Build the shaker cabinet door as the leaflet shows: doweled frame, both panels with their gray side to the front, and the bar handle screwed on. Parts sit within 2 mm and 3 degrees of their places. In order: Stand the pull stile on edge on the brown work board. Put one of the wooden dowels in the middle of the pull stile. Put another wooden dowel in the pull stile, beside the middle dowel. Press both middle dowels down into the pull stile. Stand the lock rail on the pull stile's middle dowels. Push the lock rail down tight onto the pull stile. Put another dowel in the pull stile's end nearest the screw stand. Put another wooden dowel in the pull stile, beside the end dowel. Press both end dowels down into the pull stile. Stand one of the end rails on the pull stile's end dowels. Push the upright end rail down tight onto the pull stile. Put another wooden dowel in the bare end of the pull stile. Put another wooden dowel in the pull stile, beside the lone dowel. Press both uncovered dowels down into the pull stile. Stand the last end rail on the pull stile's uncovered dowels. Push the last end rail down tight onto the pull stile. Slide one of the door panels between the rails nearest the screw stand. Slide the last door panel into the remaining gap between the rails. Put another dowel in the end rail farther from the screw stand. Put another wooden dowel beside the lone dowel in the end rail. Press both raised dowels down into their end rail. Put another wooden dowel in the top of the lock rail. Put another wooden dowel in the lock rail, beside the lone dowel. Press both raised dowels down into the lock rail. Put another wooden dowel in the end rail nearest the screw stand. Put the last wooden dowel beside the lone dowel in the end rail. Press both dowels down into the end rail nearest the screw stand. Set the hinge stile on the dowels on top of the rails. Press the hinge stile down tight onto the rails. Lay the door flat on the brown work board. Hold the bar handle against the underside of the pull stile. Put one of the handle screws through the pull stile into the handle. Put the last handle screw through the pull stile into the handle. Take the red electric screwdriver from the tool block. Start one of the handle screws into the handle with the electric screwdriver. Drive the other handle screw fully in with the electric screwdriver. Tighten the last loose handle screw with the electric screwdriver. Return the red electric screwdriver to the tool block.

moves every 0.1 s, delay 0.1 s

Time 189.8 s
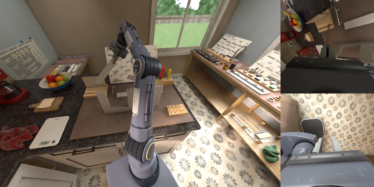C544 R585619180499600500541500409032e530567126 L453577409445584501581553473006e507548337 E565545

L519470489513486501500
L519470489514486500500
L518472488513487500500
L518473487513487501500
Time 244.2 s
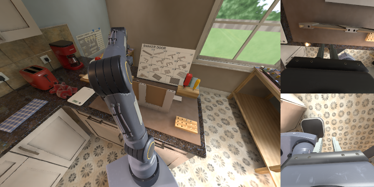C544 R586619180499600500541500409032e530567126 L478587380501600500593499463019e480534302 E565545

L545505465
L546509467498500499500
L547512468
L547516470
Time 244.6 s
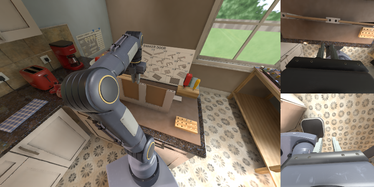C544 R586619180499600500541500409032e530567126 L497589365501600500593499463019e473535291 E565545

L547518471499500500500
L546521473
L546524475
L545526478
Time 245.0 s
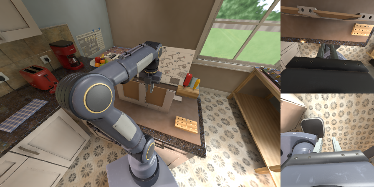C544 R586619180499600500541500409032e530567126 L516597352501600499593499463019e471536289 E565545

L546528478
L545529480
L545530482
L544531484
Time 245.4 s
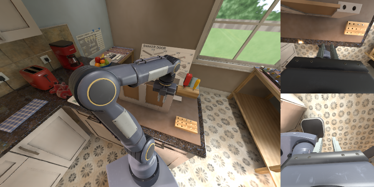C544 R586619180499600500541500409032e530568126 L535608343501600499593499463019e474535296 E565545

L544533484500500500500
L543534485
L543534486
L543535487
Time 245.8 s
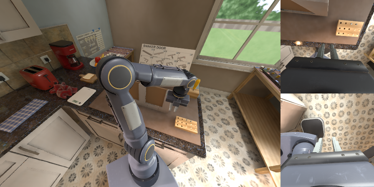C544 R586619180499600500541500409032e530568126 L553622336500600499593500463019e484536310 E565545

L543536488
L542537489
L541538490
L537537492
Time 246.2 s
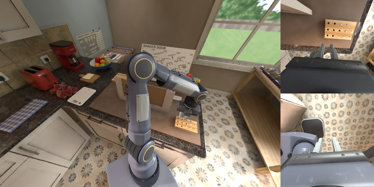C544 R586619180499600500541500409032e530568126 L570636330500600499593500463019e502540326 E565545

L531534494501499499500
L519529496
L506522499
L500512500
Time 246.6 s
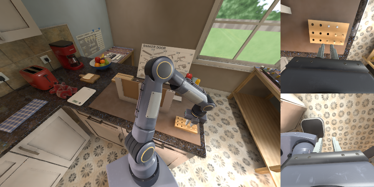C544 R585619180499600500541500409032e529568126 L583651327500600499593500464019e519547333 E565545

hold
hold
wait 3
L498499502
hold
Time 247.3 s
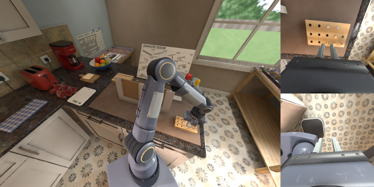C544 R585619180499600500541500409032e530567126 L583654327501600500593499464019e520548334 E565545

hold
L499500500
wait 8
L499505500
L499511499500500501500
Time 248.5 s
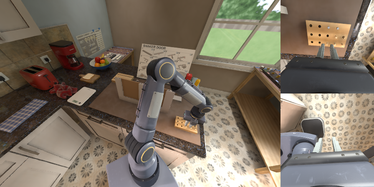C544 R585619180499600500541500409032e530567126 L583654328501600500593499464019e520548334 E565545

L498514499
L499512500
L499507500
L499503500
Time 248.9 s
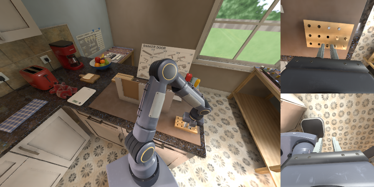C544 R585619180499600500541500409032e529567126 L583659327500600500593500464019e523550335 E565545

hold
L499499500500500500482
hold
hold
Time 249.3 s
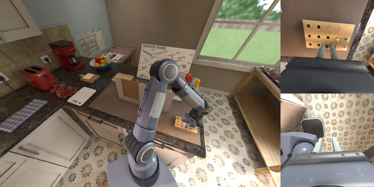C544 R585619180499600500541500409032e530567126 L583660327499600500593500464019e524551335 E565545

hold
hold
hold
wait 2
L499491500
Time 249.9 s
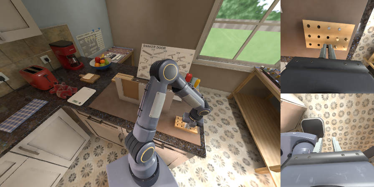C544 R585619180499600500541500409032e530567126 L583660327499600500593500464007e524551335 E565545

L498482500
L496473500e483491495
L491467501e477489493
L479462502500500501500
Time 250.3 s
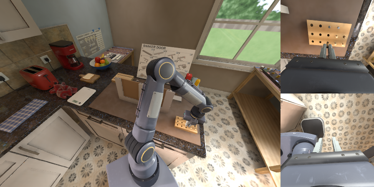C544 R585619180499600500541500409032e529567126 L582652328500600500593500464007e520548334 E565545

L467460503
L460459504499500502500
L458459506498499502500
L458460507498499502500
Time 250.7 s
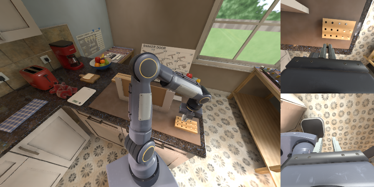C544 R586619180499600500541500409032e530567126 L569635329498600499593501464007e503541326 E565545

L457460508
L456461510499500502500
L455462511498500503500
L456464512
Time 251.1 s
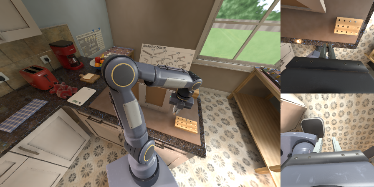C544 R586619180499600500541500409032e530567126 L551618333497600497593502464007e485536311 E565545

L455465515498500502500
L454466517
L453468519498500501500
L453471520
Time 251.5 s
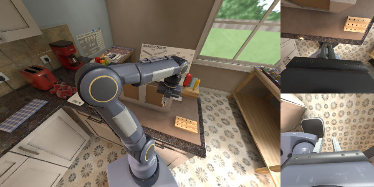C544 R586619180499600500541500409032e530567126 L533604339495600495593503464007e474535298 E565545

L453473523499500502500
L453475526499500502500
L454478528499501501500
L453481530
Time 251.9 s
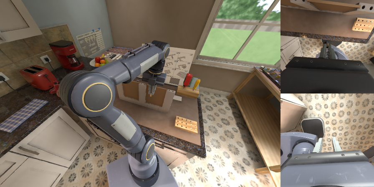C544 R586619180499600500541500409032e530567126 L514593349494600493593503464007e471536291 E565545

L453484533
L455488535500500500500
L455492537
L456496539501500500500
